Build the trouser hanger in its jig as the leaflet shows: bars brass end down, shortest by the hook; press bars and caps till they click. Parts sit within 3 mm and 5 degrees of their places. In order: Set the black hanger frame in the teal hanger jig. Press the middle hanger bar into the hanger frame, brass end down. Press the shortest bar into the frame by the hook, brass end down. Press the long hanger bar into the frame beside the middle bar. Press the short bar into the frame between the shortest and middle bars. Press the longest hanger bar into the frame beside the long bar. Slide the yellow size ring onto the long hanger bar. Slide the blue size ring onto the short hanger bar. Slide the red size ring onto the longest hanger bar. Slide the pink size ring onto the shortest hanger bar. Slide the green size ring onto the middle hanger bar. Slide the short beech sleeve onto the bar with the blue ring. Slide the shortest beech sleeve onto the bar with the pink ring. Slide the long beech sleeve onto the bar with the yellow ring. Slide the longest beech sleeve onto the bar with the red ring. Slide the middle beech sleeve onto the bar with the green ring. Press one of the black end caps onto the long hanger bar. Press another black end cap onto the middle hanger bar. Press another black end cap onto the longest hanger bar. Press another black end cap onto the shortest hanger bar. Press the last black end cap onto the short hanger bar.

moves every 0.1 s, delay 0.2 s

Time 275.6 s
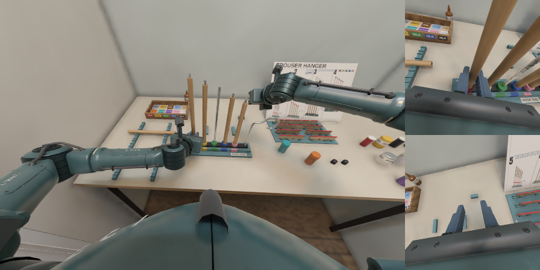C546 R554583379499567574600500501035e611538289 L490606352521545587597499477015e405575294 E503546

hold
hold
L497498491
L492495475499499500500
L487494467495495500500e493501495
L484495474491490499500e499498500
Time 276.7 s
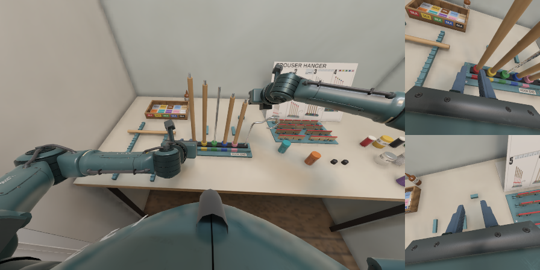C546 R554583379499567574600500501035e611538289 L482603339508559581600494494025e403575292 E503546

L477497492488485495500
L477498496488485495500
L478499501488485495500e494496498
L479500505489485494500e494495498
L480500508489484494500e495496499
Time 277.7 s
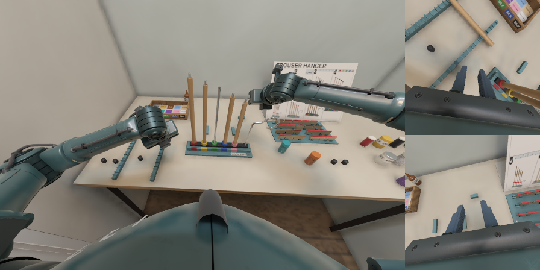C546 R554583379499567574600500501035e611538289 L461602338488588547585485551025e399574290 E503546

L490502516490486491500
L491502517490486490500
L493502518491486490500
L493503518491486490500
L493502518491486490500
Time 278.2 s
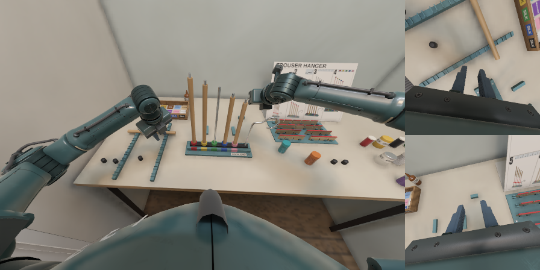C546 R554583379499567574600500501035e611538289 L455603347494596527566484574025e400574291 E503546

L493502518492486489500
L494502518492487488500
L494502518492487488500
L494502519492487488500
L495502519492487488500
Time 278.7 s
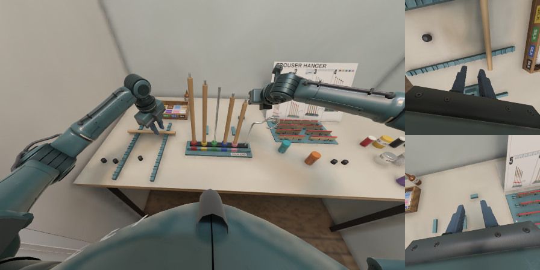C546 R554583379499567574600500501035e611538289 L451605356508599511542486590025e404574293 E503546

L495503519493487487500
L495503519493488487500
L495504518493488487500
L496509516494489487500
L497516512495490488500
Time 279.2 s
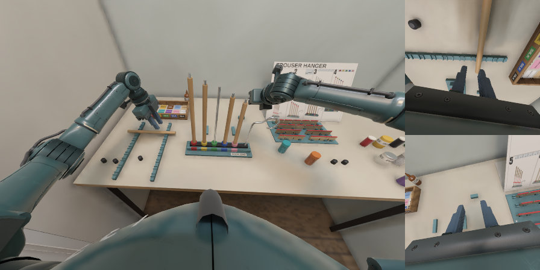C546 R554583379499567574600500501035e611538289 L448606366530595502518493598025e408573297 E503546

L499516507497493492500
L500509503
L500502500500499499500
hold
hold
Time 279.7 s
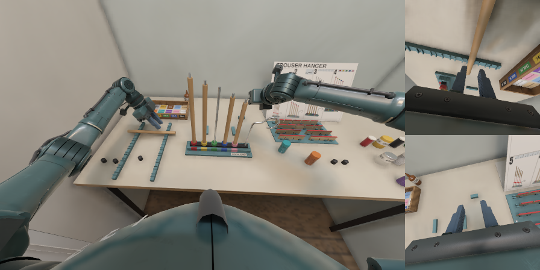C546 R554583379499567574600500501035e611538289 L447611372545589500502499600025e411574298 E503546

L499506498500500501496
L499512496
L500514496e496504496
L500513499
L500515500
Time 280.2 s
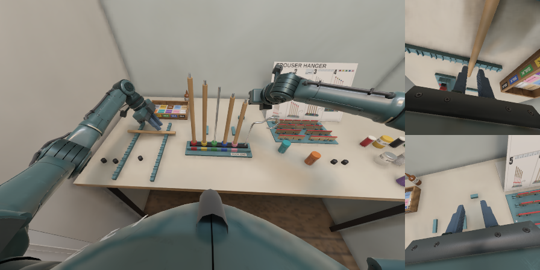C546 R554583379499567574600500501035e611538289 L446614371545589500502499600021e411575297 E503546

L500518500
L500518500
L500517500
L500514500
L500511500
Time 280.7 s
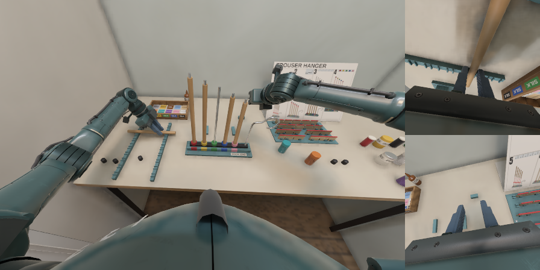C546 R554583379499567574600500501035e611538289 L446621371545589500502499600021e411577296 E503546

hold
hold
hold
L500502500500500500479
L500501500
hold
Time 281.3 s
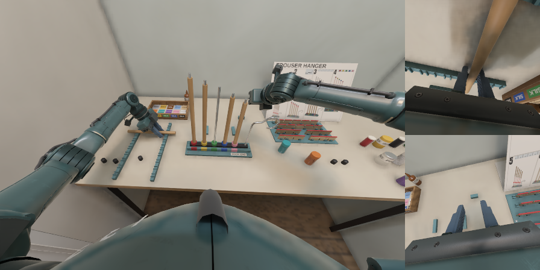C546 R554583379499567574600500501035e611538289 L446625371545589500502498600021e412578296 E503546

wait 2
L500497500
L501481500501501500500
L502462501503502500500
L505452504508506500500
L509454506513509500500
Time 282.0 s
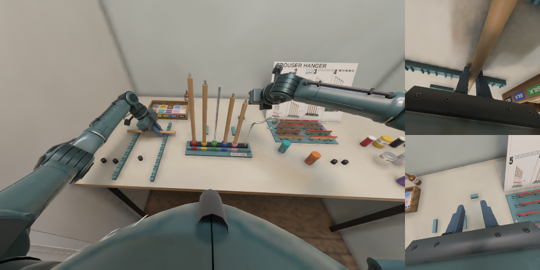C546 R554583379499567574600500501035e611538289 L446623371545589500503498600015e412578296 E503546

L513456508515511501500
L514457508516512502500
L514457508516512502500
L515457509516512502500
L515457509516512503500e500484507
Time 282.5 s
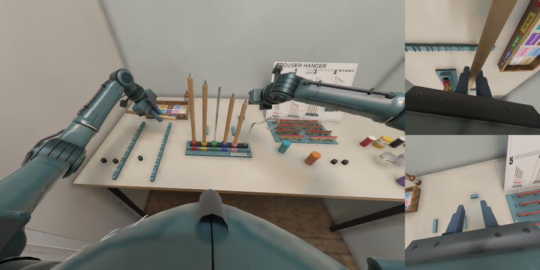C546 R554583379499567574600500501035e611538289 L451599374544589513518477596015e409573297 E503546

L516457509516512504500e501482508
L515457509516511504500
L515457509516511505500
L515457508516511506500
L515457508516511506500
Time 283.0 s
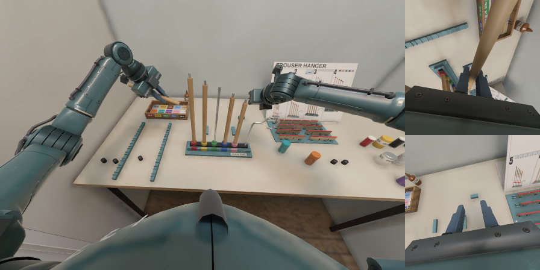C546 R554583379499567574600500501035e611538289 L459577378543586529539454579015e409565301 E503546

L515456509516510506500
L514457509515510507500
L514457508515510508500
L515458507515510508500
L516457506516509509500
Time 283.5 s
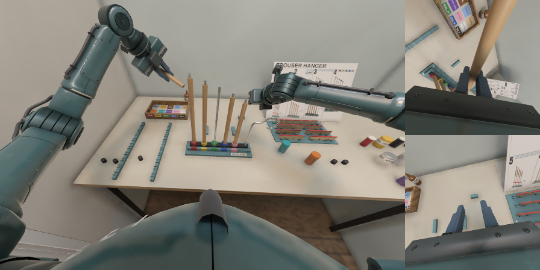C546 R554583379499567574600500501035e611538289 L467554383540580544559440555015e413555306 E503546

L519457505516509509500
L521458502515509510500
L522461498514509510500
L525464492515509511500
L528469486515508512500e510482502
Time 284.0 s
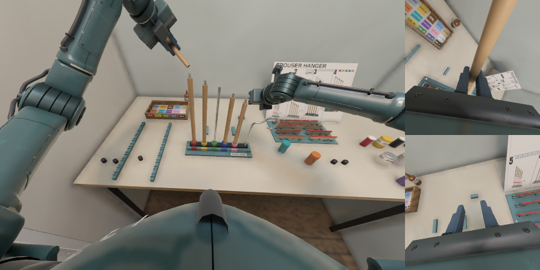C546 R554583379499567574600500501035e611538289 L476532385536573559576441527015e420542310 E503546

L531477480514508512500e507484501
L531485476514507512500e507490501
L530495471513507512500
L529502468513507513500
L528506468513507513500
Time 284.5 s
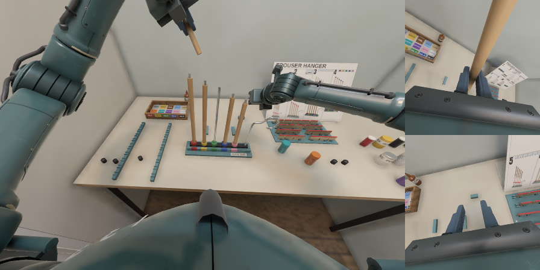C546 R554583379499567574600500501035e611538289 L490518377530563572590456501015e425534311 E503546

L527508467513506514500
L526510467512505514500
L526511468512505514500
L521513476509504512500
L514515483507503509500
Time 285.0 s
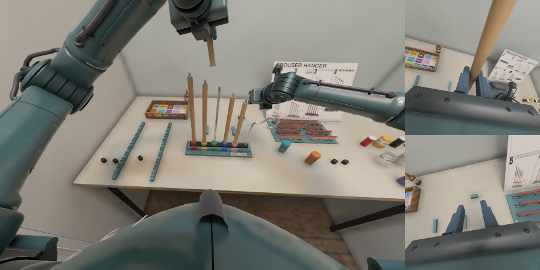C546 R554582379499567574600500501035e611538289 L505521361524552582597481483015e429533312 E503546

L508513490504502506500
L505509494503501504500
L503505497
L502503498
L500501499500500501500
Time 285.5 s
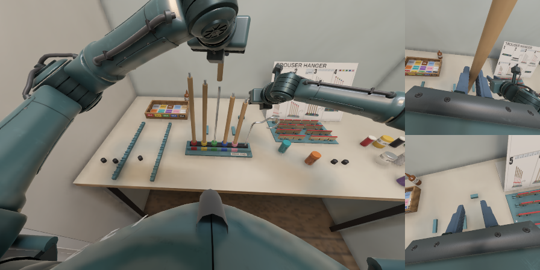C546 R554582379499567574600500501035e611538289 L512528352521545587597498477015e433534313 E503546

hold
hold
hold
L500503500500500499500
L500506500500500498500
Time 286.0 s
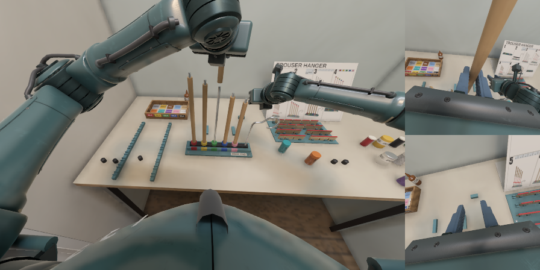C546 R554582379499567574600500501035e611538289 L513528352520545587597500477015e433534313 E503546

L500508500
L500507500
L500508500
L499508500e497503500
L499506500e495501500
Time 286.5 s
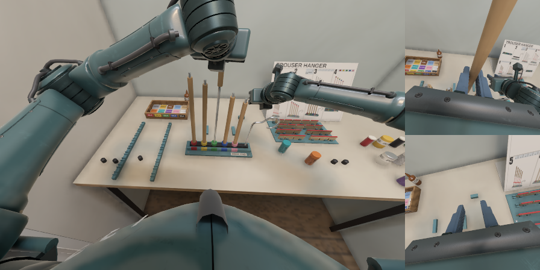C546 R554582379499567574600500501035e611538289 L513531352521545587597498477015e433536313 E503546

hold
hold
hold
L500514500
L500529500
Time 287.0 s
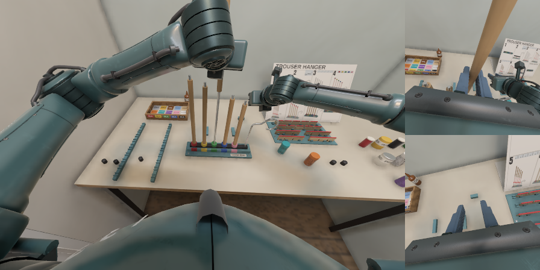C546 R555584379499567574600500501035e611539289 L512535352521545587597498477015e431538313 E503546

L500542500
L501545500
L500548499e493526496
L500548500e492522496
L500548500
